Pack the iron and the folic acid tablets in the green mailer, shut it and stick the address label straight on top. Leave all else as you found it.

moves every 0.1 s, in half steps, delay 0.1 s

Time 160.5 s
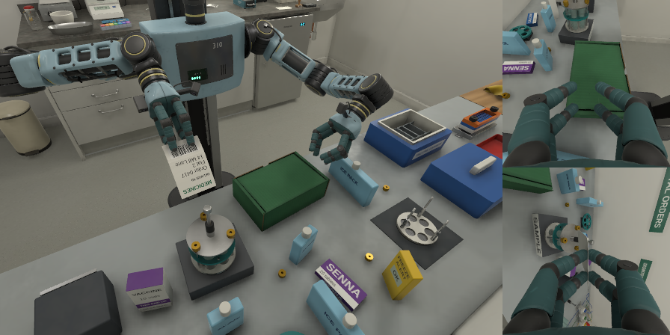C543 R466585360543555428529416454000t519496630i519508631m481508630r481496630e365568399 L549617391437564456443500582024t518520631i519480631m481480631r481520631e566606485

R618536559e627462439
R618542556501496498500e632470451
R617548553t500505498i500487494r500509496
R618548552
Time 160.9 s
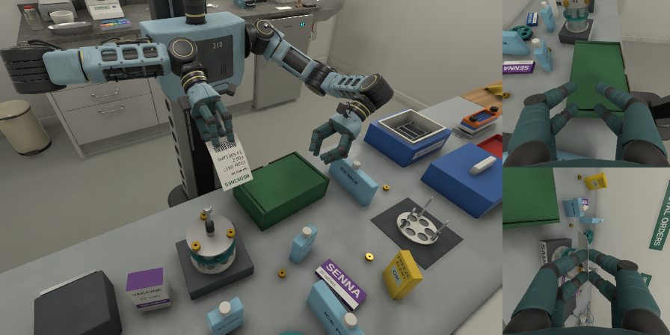C543 R486591370544555429529416454000t519496630i519508631m481508630r481496630e385560389 L549617391437564456443500582024t518520631i519480631m481480631r481520631e566606485

R616550551498496499500
R617550549
R614550547
R606546545
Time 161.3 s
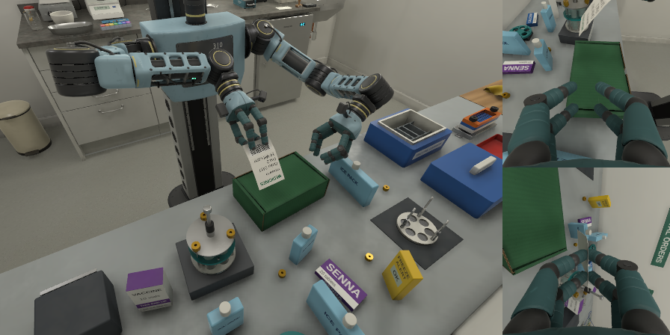C543 R506600379545555429530416454000t519496630i519508631m481508630r481496630e409559386 L549617391437564456443500582024t518520631i519480631m481480631r481520631e566606485

R587536538
R564528530
R537516516501496498500
hold
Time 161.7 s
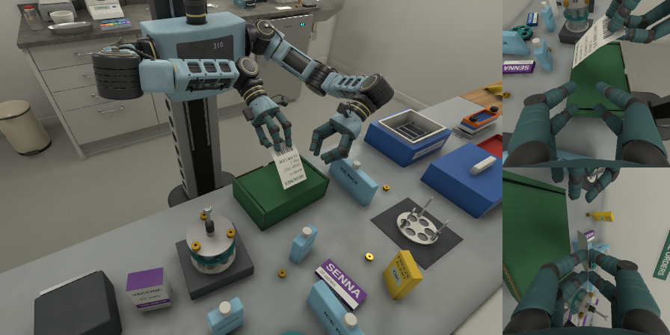C543 R520606385545554429530416455000t519496630i519508631m481508630r481496630e428562388 L549617391437564456443500582024t518520631i519480631m481480631r481520631e566606485

hold
R496500500500500500500
hold
hold
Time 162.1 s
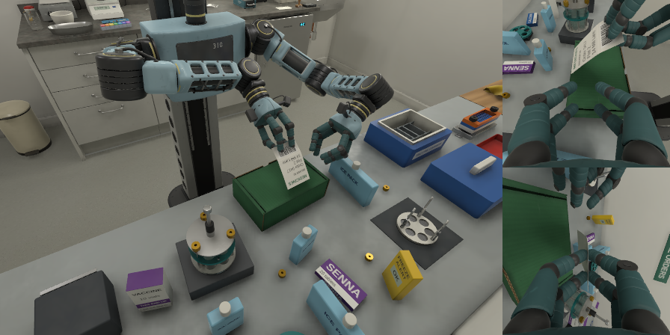C543 R522607385546554430530416455000t519496630i519508631m481508630r481496630e430562389 L549617391437564456443500582024t518520631i519480631m481480631r481520631e566606485

hold
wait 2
R494498499
hold
hold
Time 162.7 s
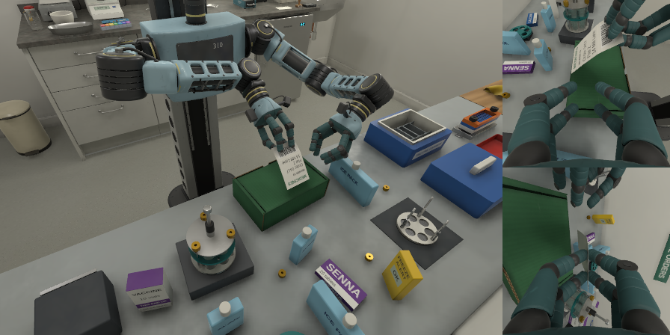C543 R521607385546555430530416455000t519496630i519508631m481508630r481496630e430562389 L549617391437564456443500582024t518520631i519480631m481480631r481520631e566606485

hold
hold
R497514501t500505498i500489495m500489495r500508496
R497530501t500504498i500490495m500490495r500507497
R494546506502500501500i500491496m500491496r500506497
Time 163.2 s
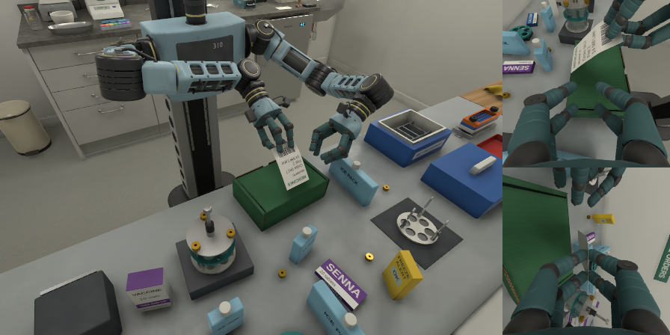C543 R521608385546554430530416455000t519496630i519508631m481508630r481496630e430563388 L549617391437564456443500582024t518520631i519480631m481480631r481520631e566606485

R491552511503498502500t500503499
R485554519505498503500m500492496r500505498
R481552526507500504500i500492496 L496498500t500496500i500506500m500505500r500496500
R479550529509500505500 L482500492
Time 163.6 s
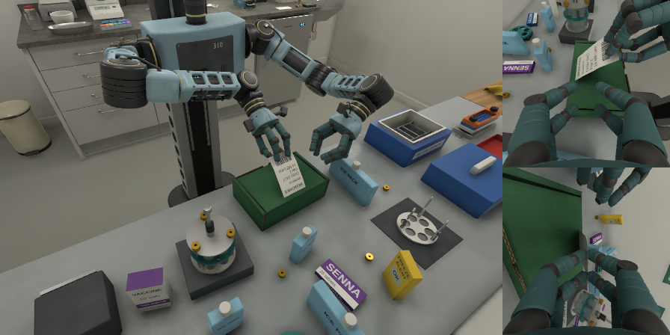C543 R520616387546556431531417453000t519495631i519508631m481508630r481496630e430566388 L549617391437564456443500582024t518520631i519480631m481480631r481520631e566606485

R481550529509500505500 L464504479t500496500r500496500
R483550525509500505500 L435508460t500499500i500503499r500499500
R487544518509500505500m500493497 L412510445500498500500t500496499i500507497m500507498r500494498
R490530510 L398512437t500499500i500503499m500502500r500498500
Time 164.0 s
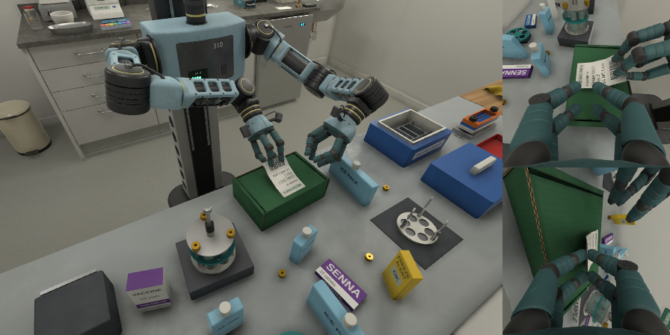C543 R517625391544561434534421449000t519495631i519508630m481508630r481495631e431570388 L543618386437564457443500582014t518516631i519486631m481485631r481516631e564607482

L397512439t500496499i500507498m500506498r500494498
R496502502 L418520453498498499500t500501501i500497501m500498501r500502501
L448526470m500497501r500501501
L476522486t500501501
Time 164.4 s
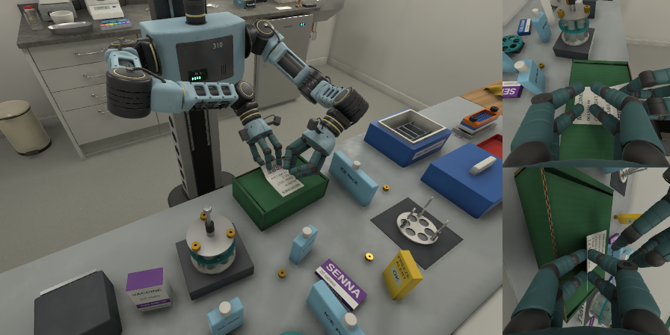C543 R516628392543563435535422448000t519495631i519508630m481508630r481495631e432571388 L528621376437564456443500582008t518514631i519489630m481489630r481513630e558608474

L490512497
hold
hold
hold
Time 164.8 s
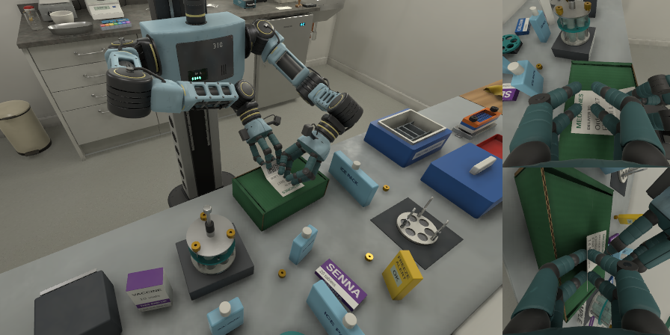C543 R516628392543563435535422448000t519495631i519508630m481508630r481495631e432571388 L526623375437564456442500582012t518514631i519486631m481486631r481514631e556609473

hold
hold
R499500502 L497498501
hold
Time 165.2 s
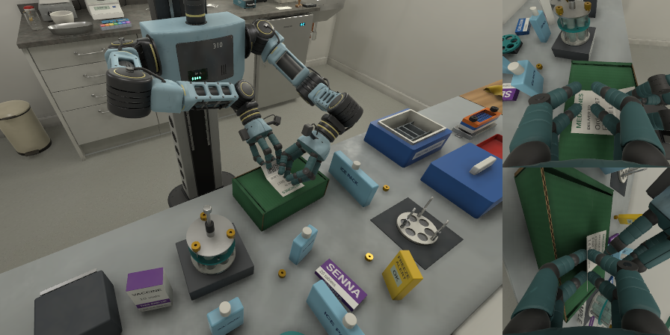C543 R516628392543563435535422448000t519495631i519508630m481508630r481495631e432571388 L526623375437564456442500582012t518514631i519486631m481486631r481514631e556609473

hold
L496510502
L496520502
L496528502
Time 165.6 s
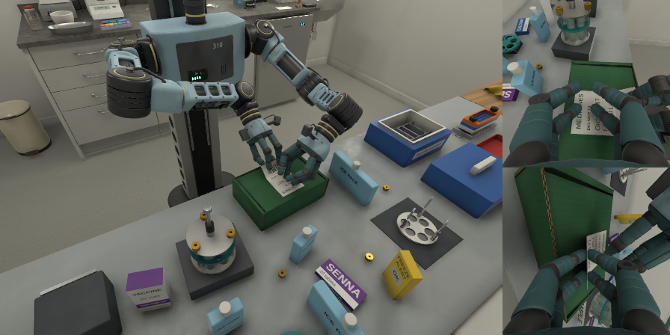C543 R516628392543563435535422448000t519495631i519508630m481508630r481495631e432571388 L526624375437564456442500582012t518514631i519486631m481486631r481514631e556610473

L496524502
R499498502 L496516502
hold
hold
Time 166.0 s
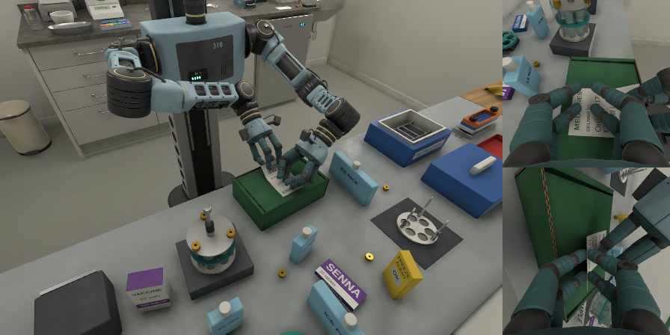C543 R516628392543563435535422448000t519495631i519508630m481508630r481495631e432571388 L525627375437564455442500582012t518514631i519486631m481485631r481514631e556611474

hold
R499496502t500502500i500496499m500496499r500503499 Lr500501501
R499492502t500501500i500501500m500500501r500501500
R499488502t500498500i500502500m500502500r500498500 Lm500501500r500502501
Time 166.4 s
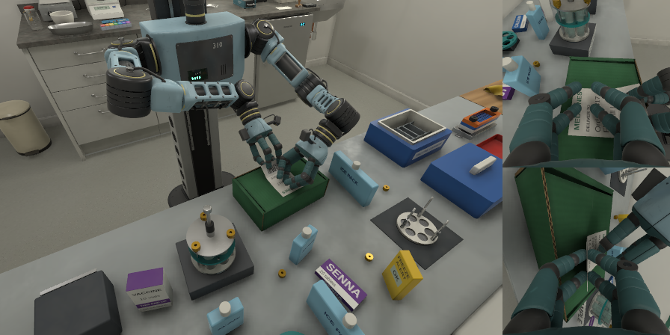C543 R516628392543563435535422448000t519495631i519508631m481508631r481495631e432571388 L525627375438564455442500582012t518514631i519486631m481485631r481514631e556611474

Rt500499500i500500499m500500499r500500499
R499492502t500497499i500501499m500502499r500498499
R498492503t500500499i500500499m500500499r500500499
R497492505t500485500i500512501m500513501r500485500
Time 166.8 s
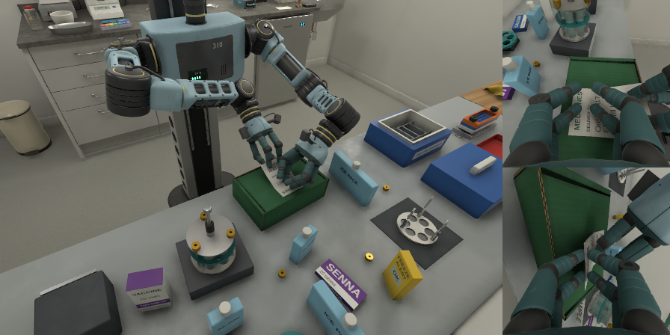C543 R516626392543563435535422448000t518493631i519509630m481509630r481493631e432571388 L525627375437564455442500582012t518514631i519486631m481486631r481514631e556611474

R496492507t500489500i500506501m500506501r500489500
R495492509t500479500i500513501m500513501r500479500 Lm500498501
R494492510t500484499m500508500r500483499 Lr500499500
R493494512t500486499r500485499 Lm500496502
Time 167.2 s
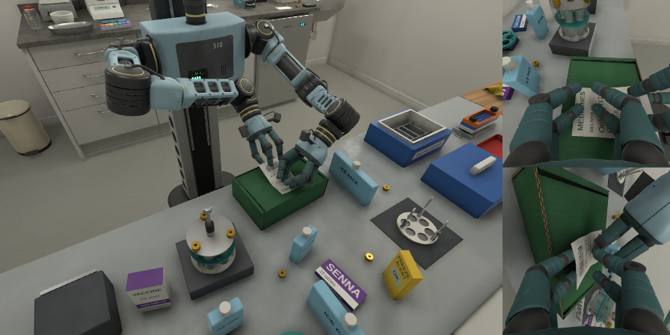C543 R516625393543563435535422448025t518477631i519519631m481519631r481478631e431570388 L525627375437564455442500582012t518514631i519486631m481489630r481517632e556611474

R492496514 Lm500495502
R491496516t500502500i500494499m500494499r500503500 L500504500m500494502r500496499
R488496516t500508500i500491498m500491498r500511499 Lm500496501
R487496518i500491498m500491498r500512499 Lm500495501r500495499
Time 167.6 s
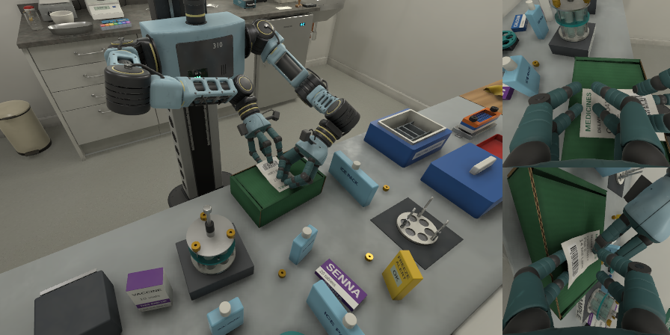C543 R515625394543562435535422448035t518470630i519521631m481521631r481471631e432570388 L525627375437564456442500582012t518514631i519486631m481487631r481517632e556611474

R487496518t500505500 Lr500495499
R491496516t500503499i500496499m500496499r500505499
Rt500502500i500498500m500498500r500502500 Lm500495502
Ri500500501m500500501 Lm500494502r500496499
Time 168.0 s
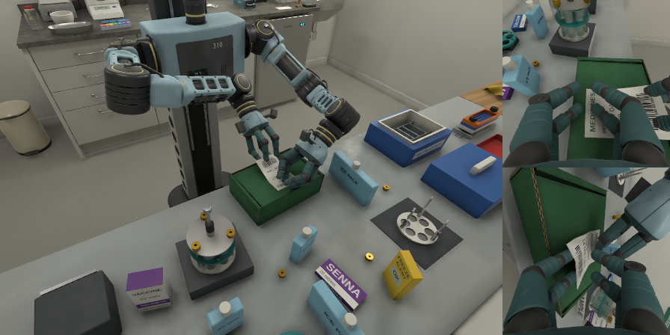C543 R514625396543563435535422448021t518477630i519514629m481514629r481480630e431570388 L525627375437564456442500582012t518514631i519486631m481487630r481515631e556611474

Rt500499501i500511502m500510502r500495501
Rr500494501
Ri500509501m500509501r500494501 Lr500498499
Rr500495500 Lm500493502
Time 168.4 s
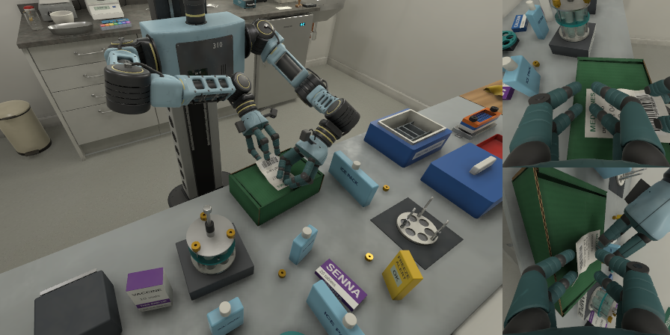C543 R514624397543563435535422448029t518477631i519522631m481521631r481477631e432569388 L525627375437564455442500582012t518514631i519486631m481487631r481512631e556611474

Lr500501500
Lm500492502r500503501
R494500506r500501500
R493500508r500502500
